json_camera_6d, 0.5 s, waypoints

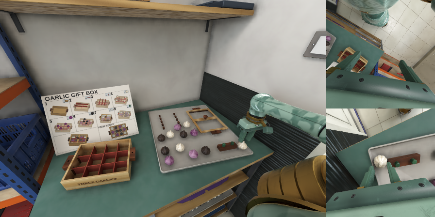R 416 155 635, 0 85 52, -97 12 -20, 36. L -260 112 43, 0 85 53, -76 34 -55, 110. Base. Head -40 32. Camera 535, 0 -85 -53
{"right": {"position": [0.416, 0.155, 0.635], "rotation": [0.232, 0.507, -0.830, -0.973, 0.124, -0.196], "gripper": 0.036}, "left": {"position": [-0.260, 0.112, 0.043], "rotation": [0.646, 0.401, -0.649, -0.763, 0.342, -0.549], "gripper": 0.110}, "base": [0.000, 0.000, 0.000], "head": [-0.701, 0.555]}

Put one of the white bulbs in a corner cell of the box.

{"right": {"position": [0.415, 0.167, 0.642], "rotation": [0.232, 0.509, -0.829, -0.973, 0.123, -0.196], "gripper": 0.024}, "left": {"position": [-0.261, 0.112, 0.043], "rotation": [0.646, 0.401, -0.649, -0.763, 0.342, -0.549], "gripper": 0.110}, "base": [0.000, 0.000, 0.000], "head": [-0.701, 0.555]}
